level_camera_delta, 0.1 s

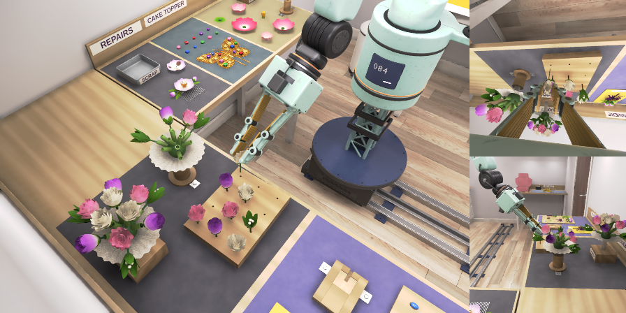R 15 652 556, -56 70 -44, 62 0 -79, 22. Camera 778, -1 77 64, 100 1 0

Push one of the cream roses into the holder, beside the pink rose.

R490449502498500508495
